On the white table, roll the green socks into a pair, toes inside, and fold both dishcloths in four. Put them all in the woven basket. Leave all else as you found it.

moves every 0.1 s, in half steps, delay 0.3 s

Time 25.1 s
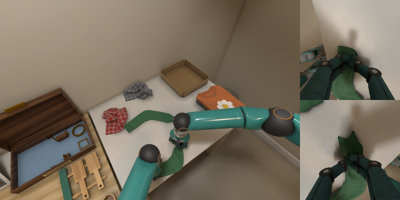C552 R523679318500600500595500469000t500495646i512506647m488506647e596607307 L492679288500600500460500592000t500506646i512493647m488493647e474603217

R500484500 L497484500
R500454503 L497454500
R499428504 L499428502
R500420500 L501420498
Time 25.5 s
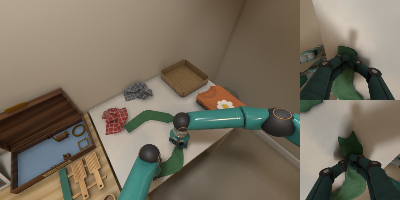C552 R523678318500600500595500469000t500495646i512506647m488506647e596607307 L492678288500600500460500592000t500506646i512493647m488493647e474603217

R500422497 L501422498
R500424500e503454508 L500422500
R500430500e502456507 L500428500
R500438503e500464503 L500438500
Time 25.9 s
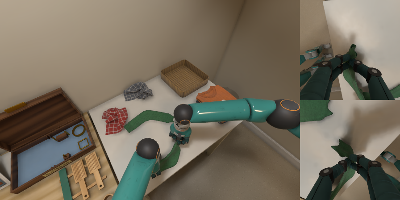C552 R523661318500600500595500469000t500495646i512506647m488506647e597598310 L492661288500600501460499592000t500506646i512493647m488493647e472594215

R500462500 L502462501
R500486500 L499486502
hold
L500502500
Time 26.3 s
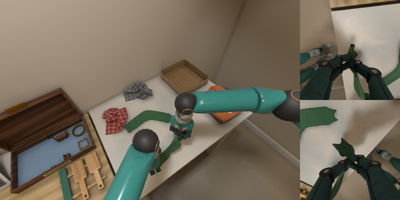C552 R523648318500600500595500469000t500495646i512506647m488506647e597590311 L492648288500600501460499592000t500506646i512493647m488493647e472588215

hold
hold
hold
R500504500
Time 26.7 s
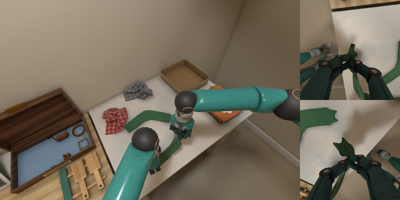C552 R523648318500600500595500469000t500495646i512506647m488506647e597590311 L492648288500600500460500592000t500506646i512493647m488493647e472588215

hold
hold
hold
hold
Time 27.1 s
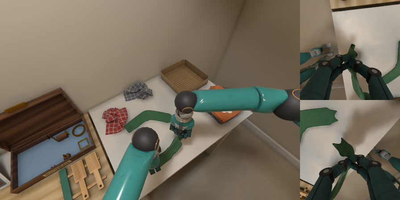C552 R523648318500600500595500469000t500495646i512506647m488506647e597590311 L492648288500600500460500592000t500506646i512493647m488493647e472588215

hold
hold
hold
hold
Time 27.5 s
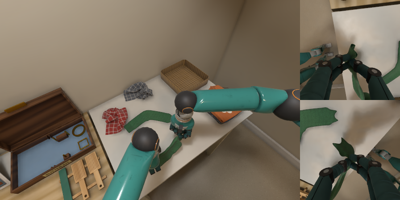C552 R523648318500600500595500469000t500495646i512506647m488506647e597590311 L492648288500600500460500592000t500506646i512493647m488493647e472588215

hold
hold
hold
hold
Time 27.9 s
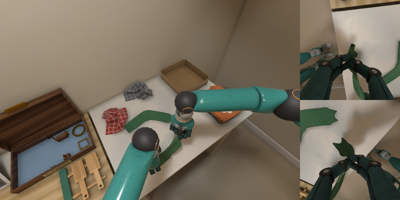C552 R523648318500600500595500469000t500495646i512506647m488506647e597590311 L492648288500600500460500592000t500506646i512493647m488493647e472588215

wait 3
B505500500
B515500500
B526499500
B536499500
B544499500
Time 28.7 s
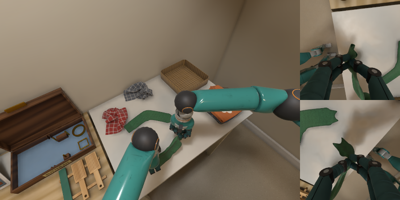C552 R522647319500600500595500469000t500495646i512506647m488506647e596590313 L491647289500600501460499592000t500506646i512493647m488493647e470588218

B551499500
B558498500
B562498499
B565498499
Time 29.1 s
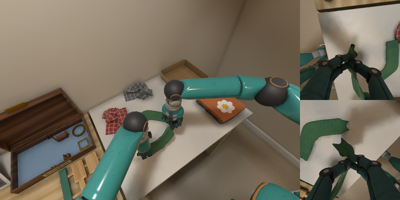C552 R512648336500600500595500469000t500495646i512506647m488506647e586590329 L481648306500600501460499592000t500506646i512493647m488493647e461588234

B566498500
B565499500
B563499500
B559498500
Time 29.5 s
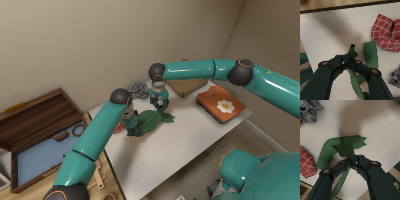C552 R498648361500600500595500469000t500495646i512506647m488506647e572590354 L467648331500600500460500592000t500506646i512493647m488493647e446588259

B553498500
B546499499
B538499500
B528499500
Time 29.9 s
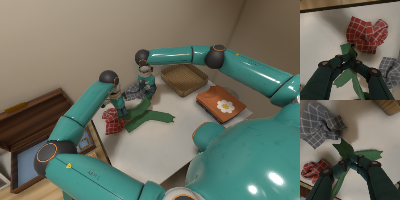C552 R484648384500600500595500469000t500495646i512506647m488506647e559590377 L453648354500600500460500592000t500506646i512493647m488493647e433588281

B518500500
B508500500
hold
hold
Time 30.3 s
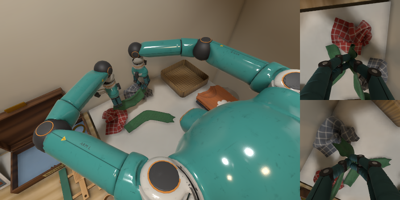C552 R477648396500600499595499469000t500495646i512506647m488506647e552590388 L446648366500600500461500592000t500506646i512493647m488493647e426588293

hold
hold
hold
hold
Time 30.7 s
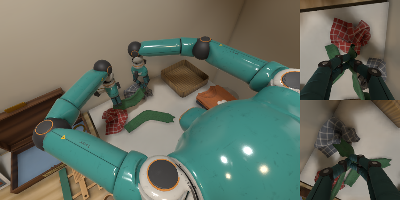C552 R478648395500600500595500469000t500495646i512506647m488506647e552590388 L446648365500600500461500592000t500506646i512493647m488493647e426588293

hold
hold
hold
hold
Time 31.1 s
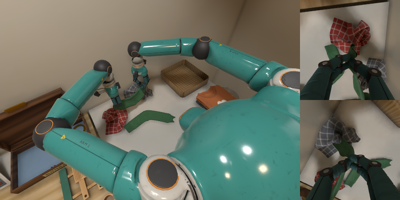C552 R478648396500600500595500469000t500495646i512506647m488506647e552590388 L446648365500600500461500592000t500506646i512493647m488493647e426588293

hold
hold
hold
hold
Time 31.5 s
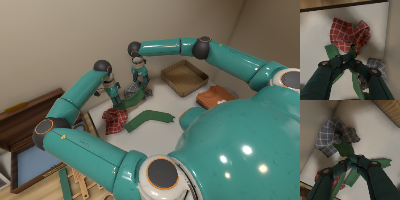C552 R478648396500600500595500469000t500495646i512506647m488506647e552590388 L446648366500600500461500592000t500506646i512493647m488493647e426588293

hold
hold
R511502491500520500500 L506502500500502500500
R521504481500540500500 L513504501500506500500
R528504480500552500500 L518506500500506500500
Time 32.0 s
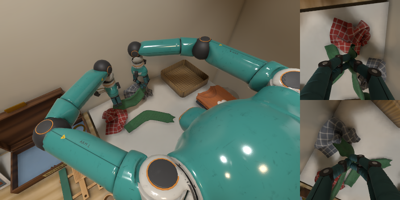C552 R478648396500600500595500469000t500495646i512506647m488506647e552590388 L446648366500600500461500592000t500506646i512493647m488493647e426588293

R531504477500560500500 L518506500500506500500
R531506474500562500500 L518506500500508500500
R531504474500562500500e528500516 L518504500500508500500
R532504475498562499500e527498515 L518504500500508500500
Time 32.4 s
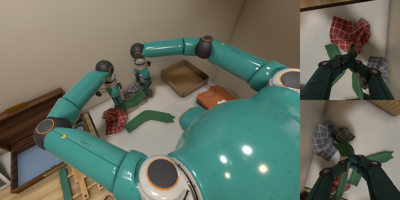C552 R482649392500600500581500441000t500495646i512506647m488506647e558591393 L449649366500600500464500593000t500506646i512493647m488493647e426589294

R532504475498562499500e524500513 L518506500500508500500
R531508474498562499500 L518506500500508500500
R531506474500562500500 L518506500500508500500
R531508474501562498500 L518508497498508499500
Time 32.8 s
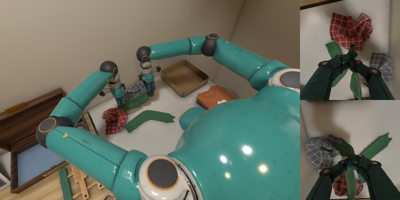C552 R489650386500600500545500411000t500495646i512506647m488505647e564592396 L453650366500600500470500595000t500506646i512493647m488493647e427589295

R529512475501562498500 L517514496500506500500
R525524471503556503500 L515526489510498501500
R522538466510550506500 L514538481520488501500
R517550459519544509500 L512548468530478502500
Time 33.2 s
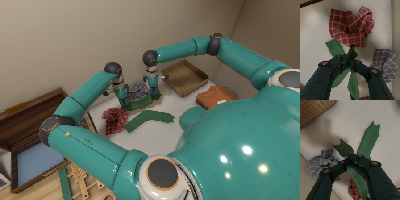C552 R496652380500600501499501400000t500495646i512506647m488505647e569593398 L457652365500600500475500597000t500506646i512493647m488493647e427590296

R512554452525538511500 L511556457540470500500
R513554448525534514500 L512556447542466497500
R512548447524530515500e468526482 L514548444541470496500
R512542450521520513500 L513542448535480496500
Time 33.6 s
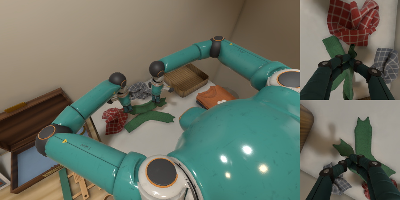C552 R501661373496599512463510408000t500496646i512506647m488505647e569599398 L460661360497598518464482592000t500506646i512493647m488493647e423596283

R510538455516512509500 L511538454527490500500
R507534461513506506500 L509534463520496501500
R508528470510504504500 L508530470516498500500
R504516483 L504516483508498499500
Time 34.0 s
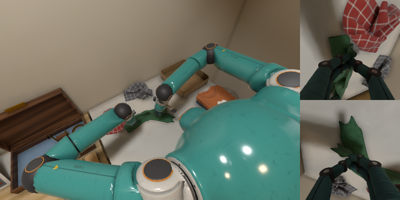C552 R503671362490595530445520419000t500496646i512506647m488505647e562605393 L462671349494590544448460575000t500506646i512493647m488493647e420604265

R502506494502500501500 L501506496503498500500
hold
hold
hold
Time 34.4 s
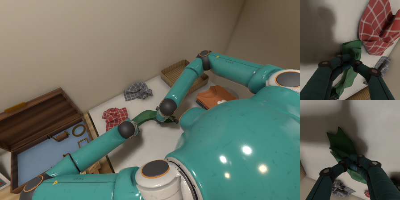C552 R504676357488592536443524422000t500496646i512506647m488505647e559609391 L464676344493585552446452570000t500506646i512493647m488493647e421607259

Rt500515492
Rt500507495i500496497m500496497 Lt500494496i500503498m500503498
Rt500491498i500508499m500509499 Lt500510499i500489500m500489500
Rt500480499i500517500m500518500 Lt500522499i500480500m500480500
Rt500478500i500518500m500520500 Lt500524499i500478500m500478500
Rt500484501i500513501m500514501 Lt500517500i500486500m500485500
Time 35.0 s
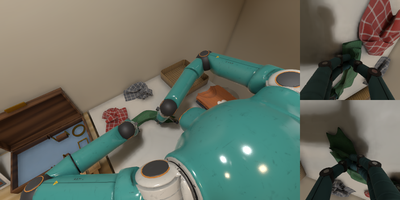C552 R504676357488592536443523421000t500495646i512507646m488506646e559609391 L464676345493585552446452569000t500506646i512493646m488493646e421607259

Rt500494500 Lt500507500m500493500
Rt500499500m500502500 Lm500498500
R500496497 L503496497
R506472490 L510474485
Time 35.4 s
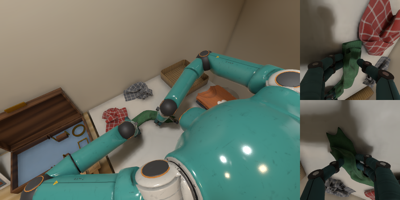C552 R504676357488592536443523421032t500474645i512524646m488524646e559609391 L464676345493585552446452569039t500529645i512473646m488473646e421607259

R516444482 L521452479498496499500e496470502
R529430494 L542450489485480493500
R542428513500502500500 L563458504469462484500
R553434527498502499500e541428533 L576464519460454482500
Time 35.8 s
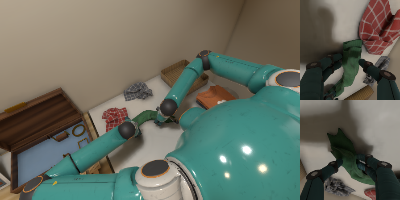C552 R505672355488592536443523421033t500474645i512524647m488525646e559606391 L465672342493585552446452569040t500529645i512472646m488472646e420604258

R561438537496504499500e558422537 L584466525460452482500
R570448542493512499500e584448538 L587470525460452482500
R577460546489518498500e602470535 L587478525462454483500
R581466550487518499500e615472529 L586488529468460485500
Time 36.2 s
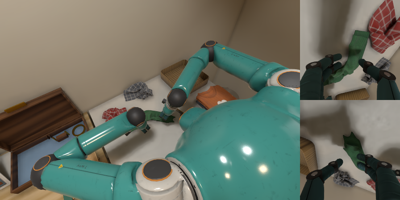C552 R516657358488593536442523422033t500474645i512524647m488525646e568592398 L479663343491595530423474559040t500529645i512472646m488472646e425607285

R586474551487518499500 L585504534476468487500
R584472549489520498500 L582518537490478494500
R584470549487520497500 L580530535498486499500
R584472549486520498500e636478483 L572534533500490500500
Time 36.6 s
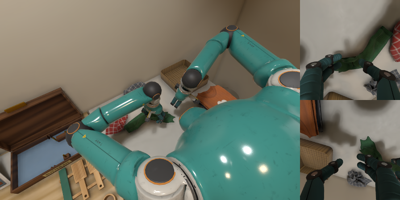C552 R533648368492595529433516428033t500474645i512524647m488525646e594586405 L498660348498600503406497534040t500529645i512472646m488472646e439612308

R586474551487520499500 L559530530500494500500
R586474551489518498500 L535520517
R584472549489518498500
R583470551487520499500
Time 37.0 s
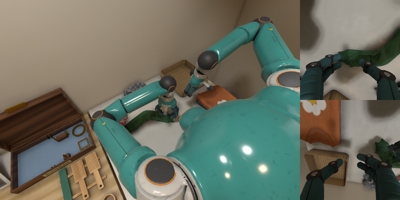C552 R552642379496598520422509438033t500474645i512524647m488525646e624580401 L515666356500600499403500524040t500529645i512472646m488472646e452617320

R586472551487520499500
R584474549487520497500 L500500500
R578474547489518498500
R571476543490516499500 L499500502500498500500
